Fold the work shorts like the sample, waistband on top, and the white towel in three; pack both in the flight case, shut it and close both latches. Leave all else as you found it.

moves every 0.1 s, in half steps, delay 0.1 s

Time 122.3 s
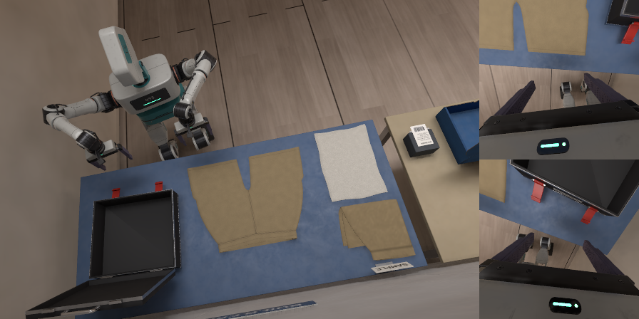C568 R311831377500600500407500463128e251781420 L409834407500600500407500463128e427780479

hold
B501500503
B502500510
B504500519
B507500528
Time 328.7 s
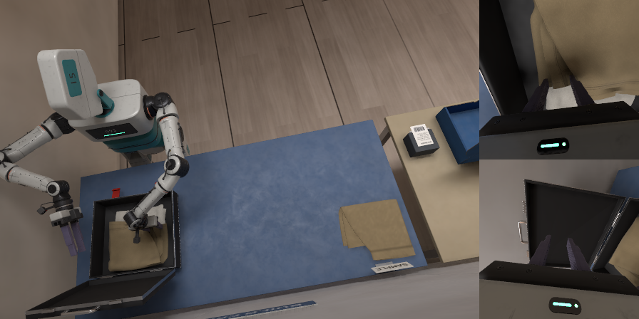C568 R308790267529534411496594534042e219762354 L348881305499600500401499484055e400791355

L510500501500500498476
L510500501
L508500501500500500489
L508500503
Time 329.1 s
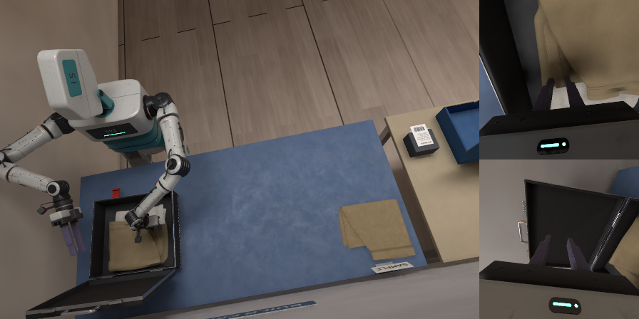C568 R308790267529534411496594534042e219762354 L350881305500600500401500484023e401791355

L508500503500500500490
L508500501500500500492
L510500501502500500493
L508500501502500500493
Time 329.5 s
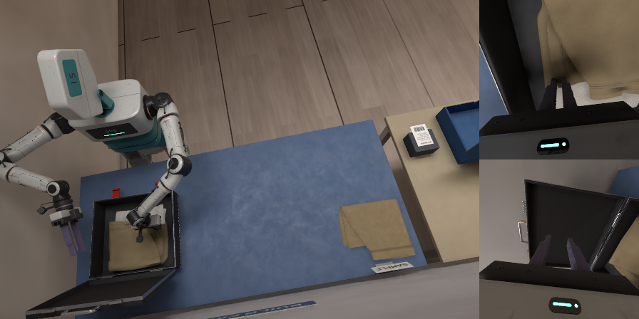C568 R308790267529534411496594534042e219762354 L352881305500600500401500484014e403791356

L506500501500500500493
L502500502500500500485
hold
hold
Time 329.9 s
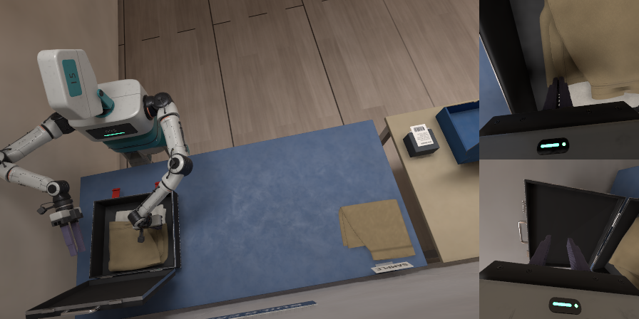C568 R308790267529534410496594534042e219762354 L352881305500600500401500484003e403791356

hold
hold
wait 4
L504498501
L508494501
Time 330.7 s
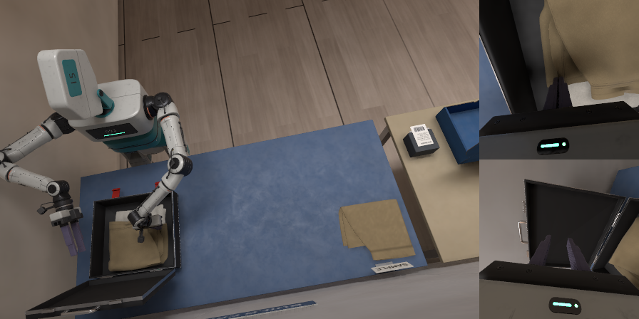C568 R308790267529534411496594534042e219762354 L352880306500600500401500484002e404791356

L514494500
L516496502
L517498504
L515498504
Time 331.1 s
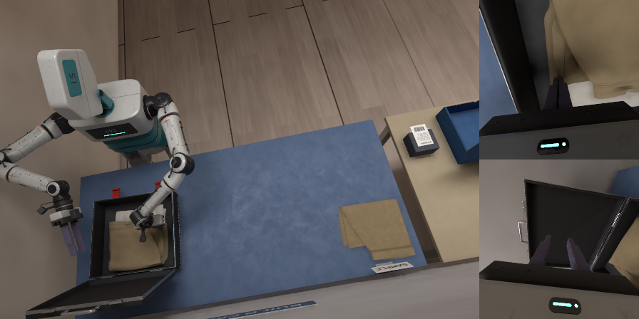C568 R308790267529534411496594534042e219762354 L356879306500600500401500484002e406790357

L515502504e511490505
L516504502e508490503
L512504502e506500503
L508502503
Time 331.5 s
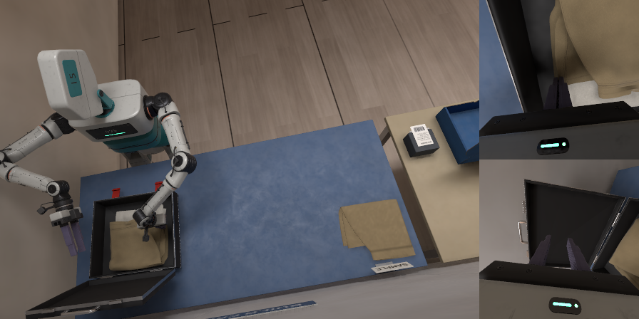C568 R308790267529534411496594534042e219762354 L359880306500600500401500484002e408789358

hold
hold
hold
L502500500500500500516
hold
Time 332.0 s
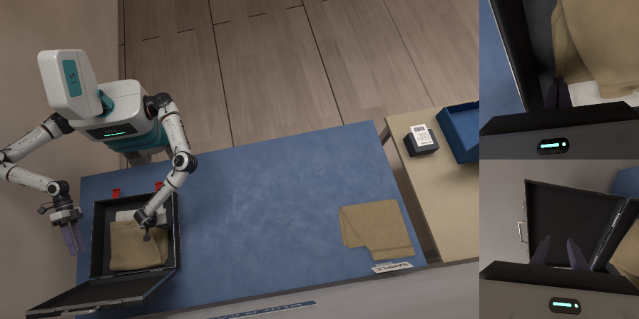C568 R308790267529534411496594534042e219762354 L359880307500600500401500484002e409789358

hold
hold
hold
hold
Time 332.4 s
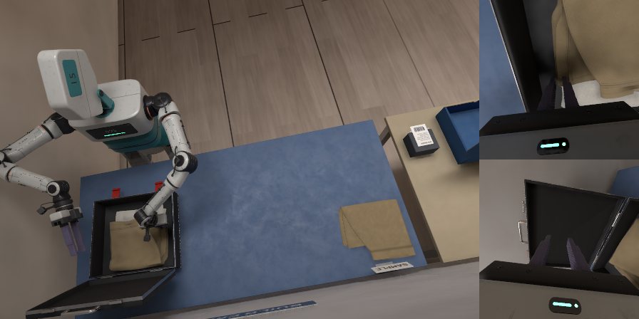C568 R308790267529534411496594534042e219762354 L359880307500600500401500484018e409789358

hold
L498498500
L498492500
L500482500
L500476500
L500472500498500500500
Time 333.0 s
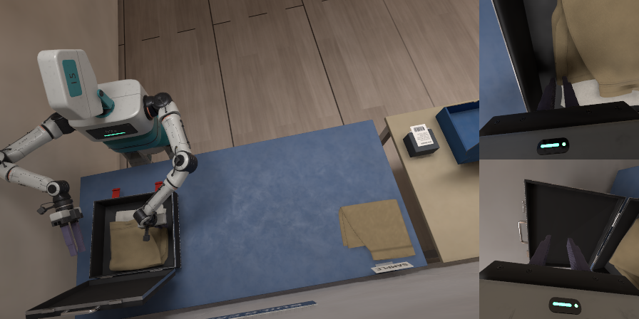C568 R308790267529534411496594534042e219762354 L359877307500600500401500484018e410788358

L502466500498500498500
L502460500498500498500
L500454500496500500500
L500448502
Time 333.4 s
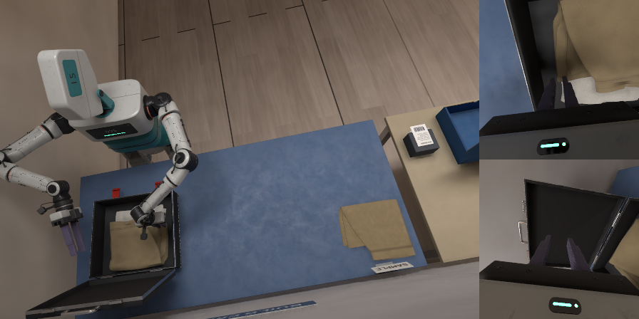C568 R308790267529534411496594534042e219762354 L359869307500600498401500484018e412783359

L502446504496500499500e507464507
L503448506496500499500
L509450509494500499500
L518452516492500497500
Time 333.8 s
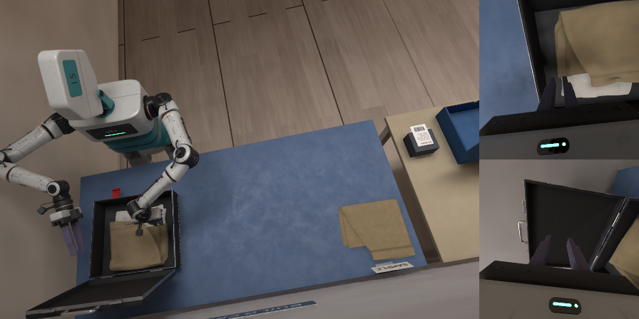C568 R308790267529534411496594534042e219762354 L360857308501600494401500484018e415776362

L529454523492500497500
L540454531492500499500
L549460536492500499500
L553466540490500497500
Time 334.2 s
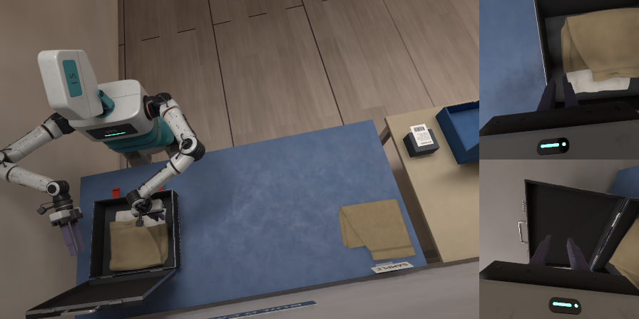C568 R308790267529534411496594534042e219762354 L368847313502599487401500484018e426771370

L553474540492500497500e555484556
L553484538492500499500e551490556
L553494536492500499500
L553498534492500497500
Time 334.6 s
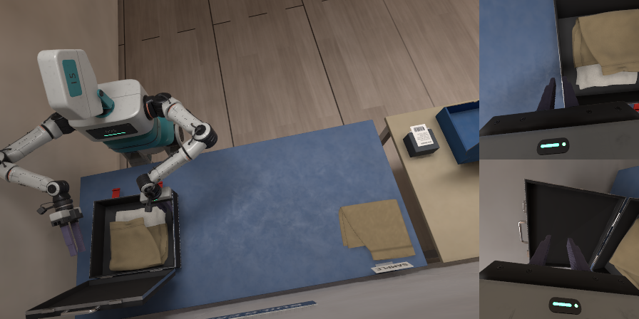C568 R308790267529534411496594534042e219762354 L380842322503598478401499484018e438769383

L552498532490500497500
L552500532490500497500
L552500532492500497500
L550500530492500497500
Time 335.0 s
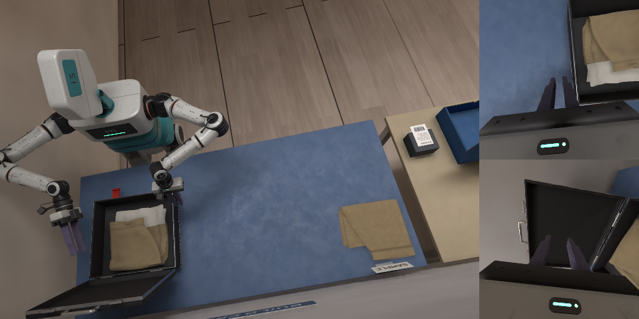C568 R308790267529534411496594534042e219762354 L391842329504595471401500484018e448773397

L546500527492500497500
L541498523494500499500
L534498518496498499500
L528500515496500499500
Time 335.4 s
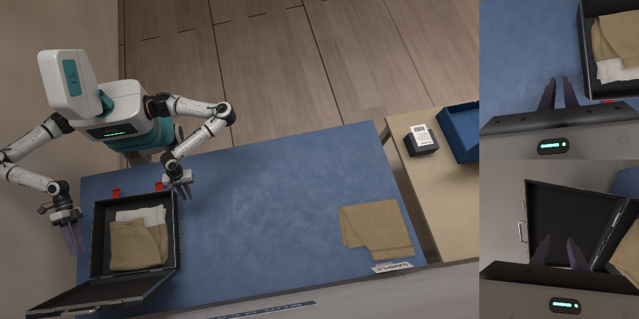C568 R308790267529534411496594534042e219762354 L401842334505593465401499484018e453777410

L519500510498500498500
L509500505
hold
hold
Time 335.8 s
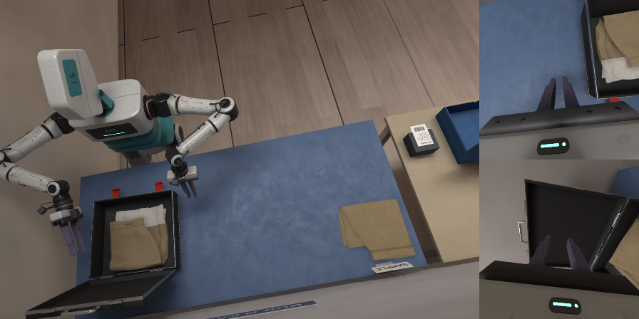C568 R308790267529534411496594534042e219762354 L405842336506593463401500484018e454779413

hold
B500500505
B500500518
R502500500 L502502502 B500500536
R504500501 B500500551
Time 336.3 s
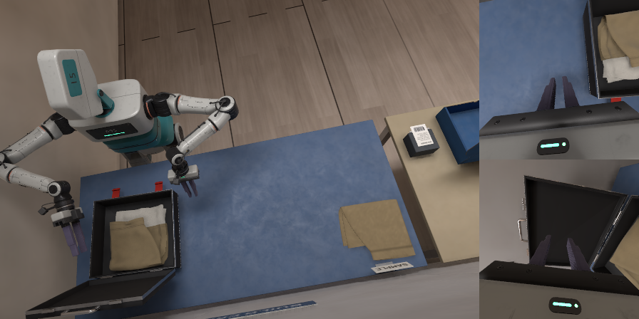C568 R314790267533534412495594534042e223762349 L408841339508593464402500480018e455779421

R504500501 L502500502 B500500558
B500500556
R500500500 B500500546
B500500531
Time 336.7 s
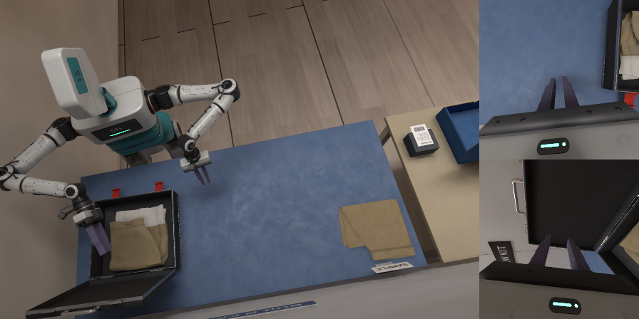C568 R344790269547534418489594533042e239762334 L424842356514593465407500464018e456779444

R498500498 B500500513
R494500499 L498500498
hold
hold
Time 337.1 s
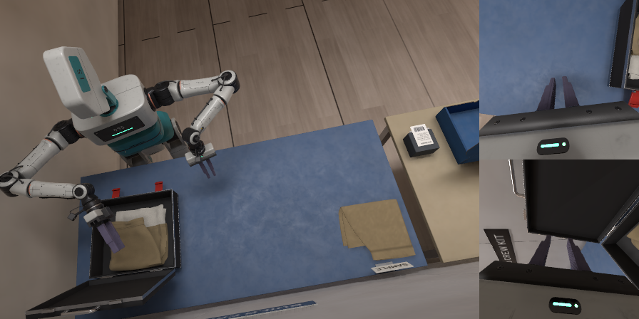C568 R349790270550534420488594532042e241762332 L426842360515593466408500460018e456779447

hold
R491484495500502500497
R480468488
R474458485500504500500
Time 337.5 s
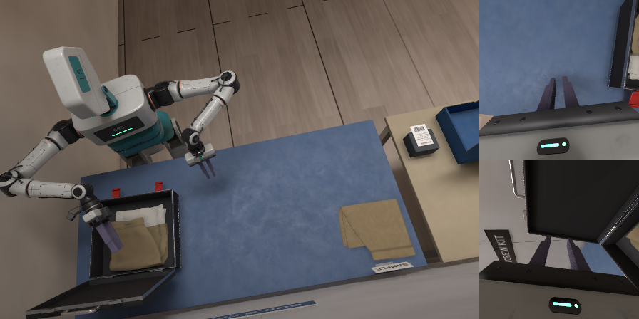C568 R348788269549534420488594532042e240761333 L426842360515593466408500460018e456779447

R471450481500506500500
R469446478500506500500
R466442472500506500500
R466442468500508500500e492478513
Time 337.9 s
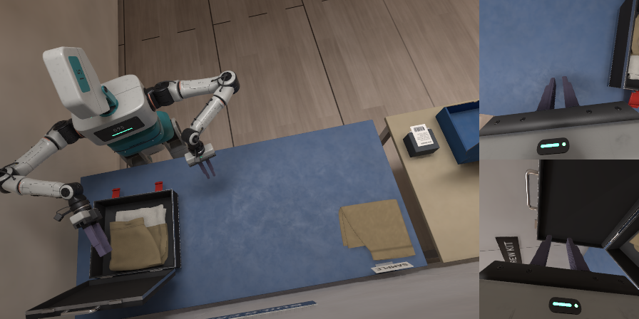C568 R341777265546534418489594533039e236758336 L426842360515593466408500460018e456779447

R467444464500508500497e498478512
R473450463500508500500e503482508
R475456463498508500500
R479462460498508500500
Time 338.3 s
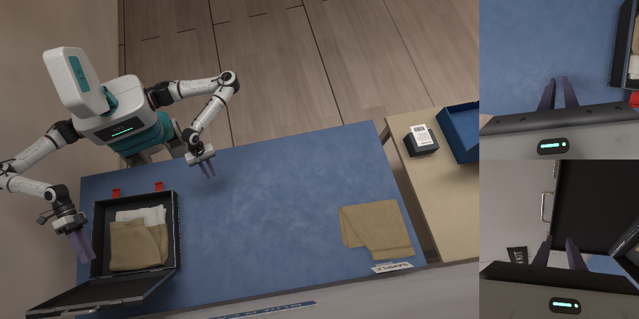C568 R334765257541534416491594534036e237754338 L426842360515593466408500460018e456779447

R481466458500510500500
R485470460500510500500
R489476459498508500497
R493482457500508500500
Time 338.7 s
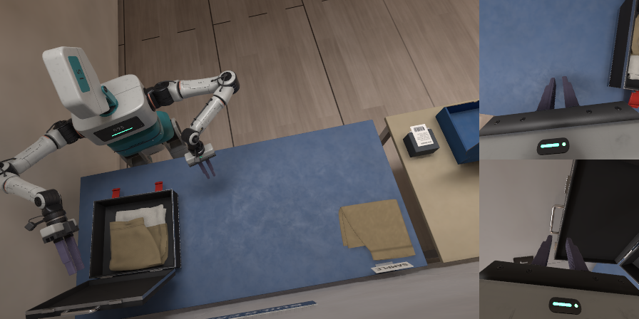C568 R330757248535534413493594534036e241752337 L426842360515593466408500460018e456779447

R497488456500508500496
R501492458498508500500
R503498457498506500500
R507504457
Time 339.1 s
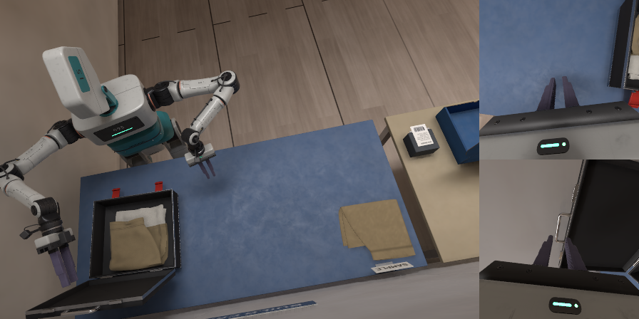C568 R330755238530534411495594534032e248752335 L426842360515593466408500460018e456779447

R511508458500502498500
R513514460
R514516464
R512514470
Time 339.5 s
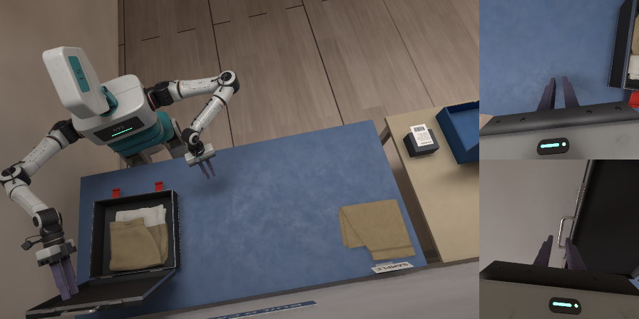C568 R332758229529534411496594534032e255754332 L426842360515593466408500460018e456779447

R509512477
R507506489
hold
hold
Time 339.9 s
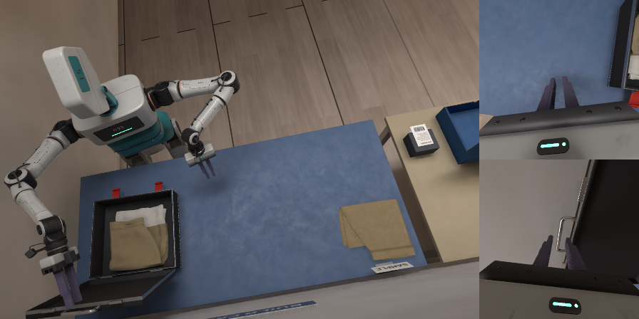C568 R334759225529534411496594534032e258755331 L426842360515593466408500460018e456779447

hold
hold
R503504490
R505506479
R511510472
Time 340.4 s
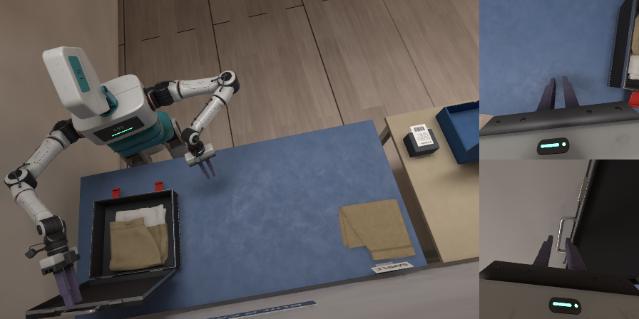C568 R334760223529534411496594534032e260756331 L426842360515593466408500460018e456779447

R512510468
R512512468
R510512468
R509512473
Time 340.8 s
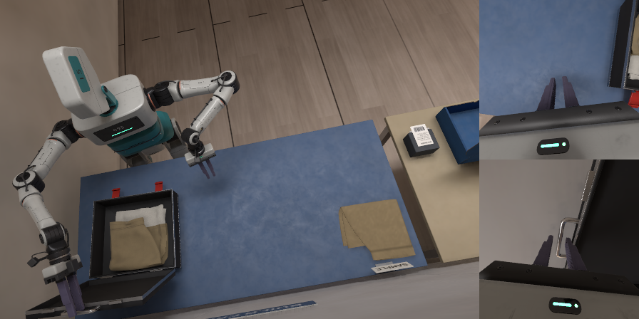C568 R337763215529534411496594534032e267759329 L426842360515593466408500460018e456779447

R509508479500500500486
R505506489
R501502496498500500500
R500500500
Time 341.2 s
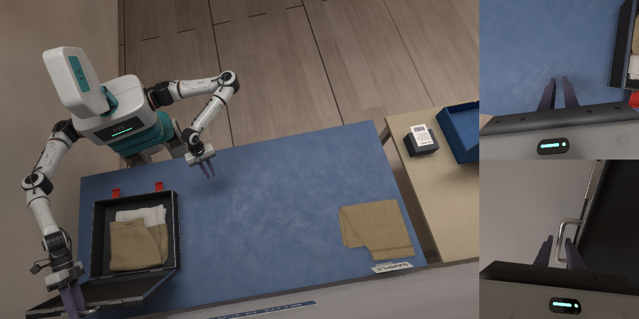C568 R338764212529534411495594534018e271760329 L426842360515593466408500460018e456779447

hold
hold
R498500500500500500482
hold
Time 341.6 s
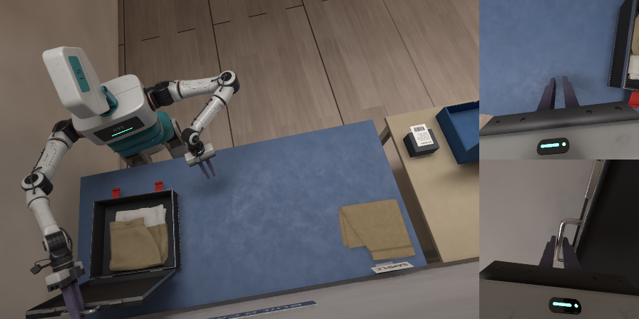C568 R338764212529534411496594534012e271761329 L426842360515593466408500460018e456779447

hold
hold
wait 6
R497496510
R495492523500500502500
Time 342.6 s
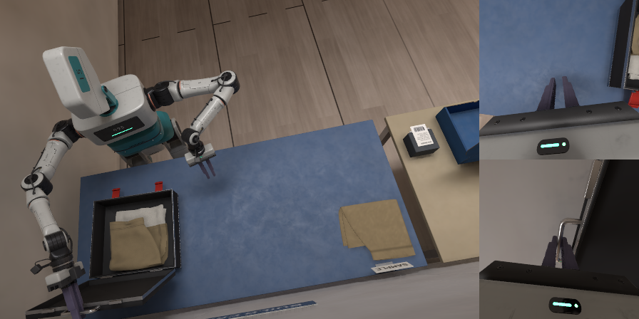C568 R338764214529533410496594534012e270760329 L426842360515593466408500460018e456779447

R494490535502500502500
R493490541e467476510
R492490545502500504500
R490490550504500503500
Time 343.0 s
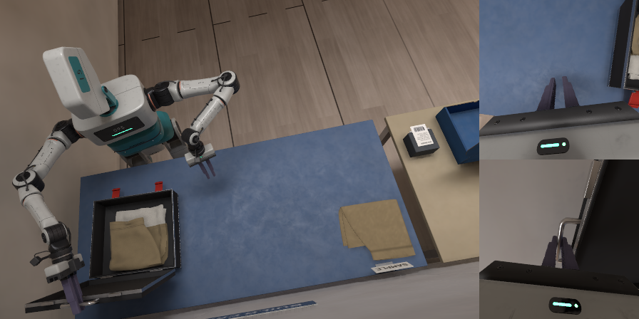C568 R337762221529534411496594535012e262756331 L426842360515593466408500460018e456779447

R491490554504502503500
R489490558503504506500
R488492566505504505500
R487494570505502505500
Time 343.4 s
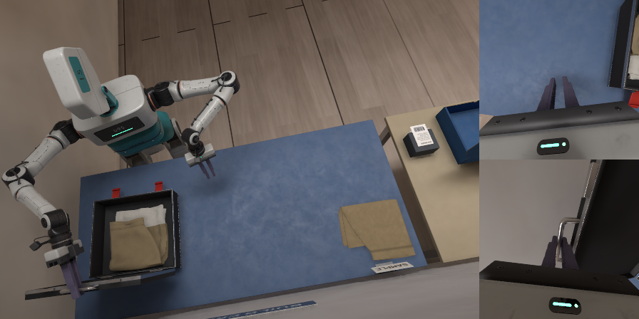C568 R335760234526537411496592538012e255752334 L426842360515593466408500460018e456779447

R487496572505502505500
R487498574507504505500
R487502574509504507500
R487504574509504507500
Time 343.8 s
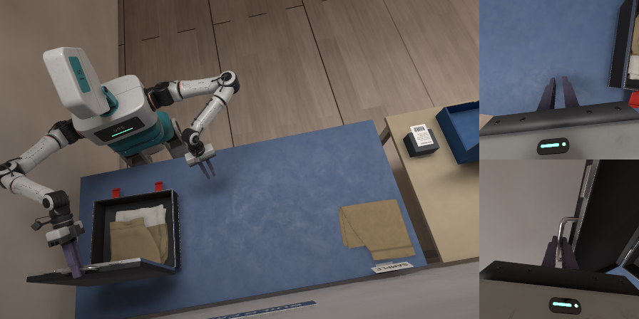C568 R333760251523542412495590542012e249748337 L426842360515593466408500460018e456779447

R487508576511504507500
R487510576513504506500e488478518
R487514574517502508500e490476519
R487516574515502508500
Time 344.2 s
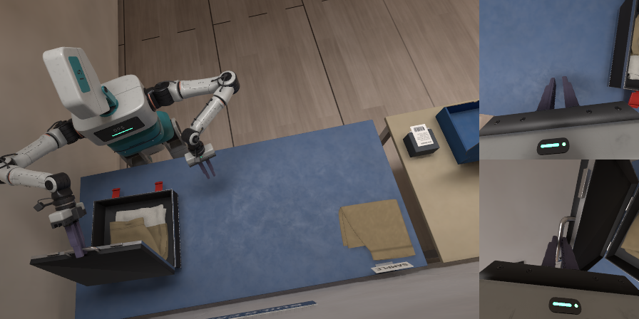C568 R330763267519552417494585552012e246744341 L426842360515593466408500460018e456779447

R487520574513504506500
R487522572515504506500
R487526570517504508500
R487530570517502508500
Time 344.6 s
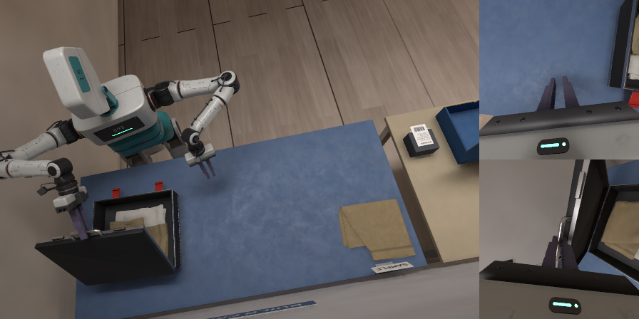C568 R328768283514561422493579561012e244741343 L426842360515593466408500460018e456779447

R487532570517502508500
R489536570517502508500
R488538566517504508500e505488507
R488540566517502508500e505488507
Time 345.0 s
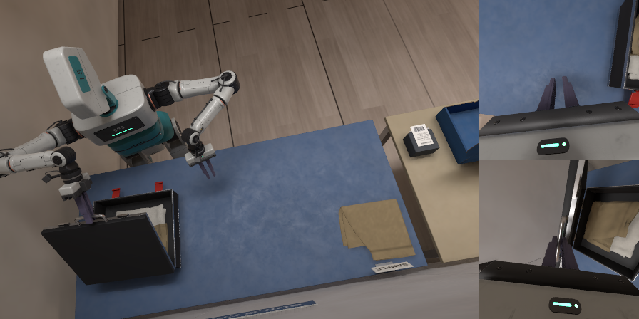C568 R326776299510570430492571570012e244739345 L426842360515593466408500460018e456779447

R488544564519502508500e506494503
R490548562521502507500e508498499
R489550560521502507500
R489552560521502509500
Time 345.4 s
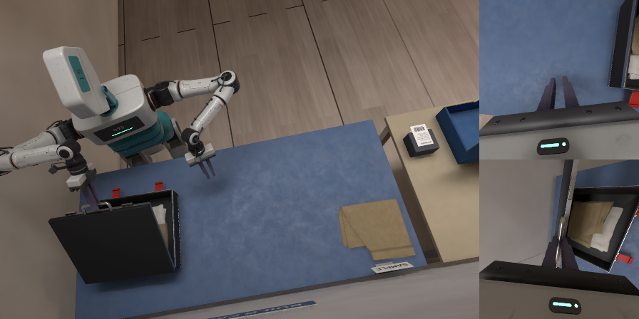C568 R323787315505581442490559580012e245739345 L426842360515593466408500460018e456779447

R489554558521502509500
R491556556519502508500
R490558552519502508500
R492560551519502508500
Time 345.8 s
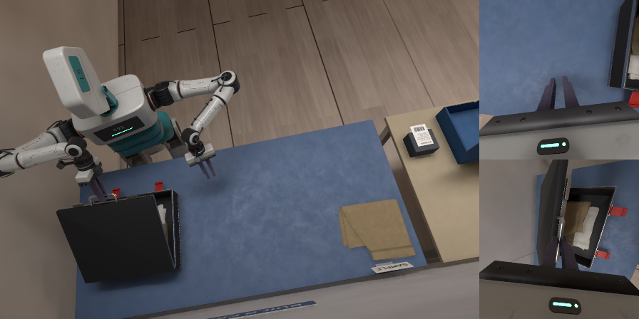C568 R322798326500587452489548587012e248740343 L426842360515593466408500460018e456779447

R492562549519502508500e515506492
R492562545517502506500
R493564543517502506500
R493566541517502506500
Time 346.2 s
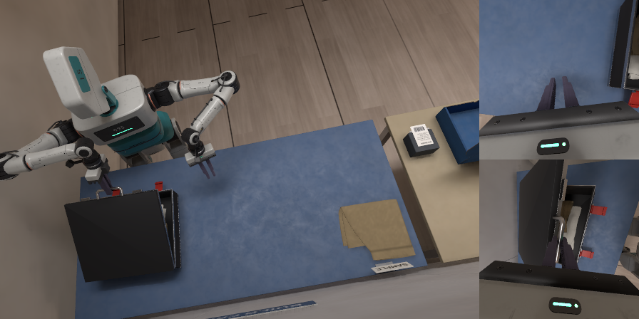C568 R320812336495593463488536592012e251742341 L426842360515593466408500460018e456779447

R495566537517500504500
R494564535516500502500
R496562531514502502500
R495558527512502502500e518518486
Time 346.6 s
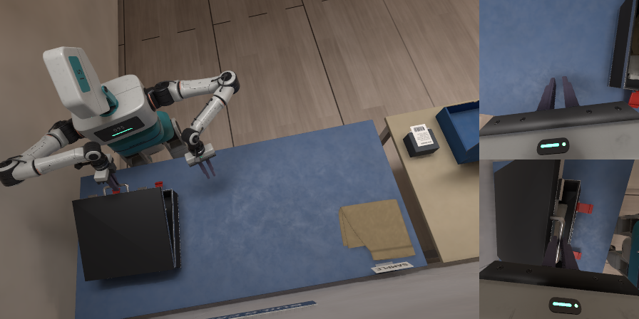C568 R319826344492596473487526596012e255747336 L426842360515593466408500460018e456779447

R497552523510500503500e517516488
R496548519510502503500e514520486
R498544516508502503500e515518488
R498538512506502501500
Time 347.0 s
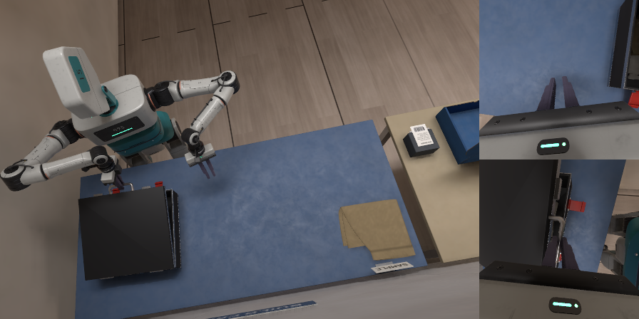C568 R318837348490597480487519597012e258751334 L426842360515593466408500460018e456779447

R499532510506500501500
R499526508506500501500
R499514506
hold
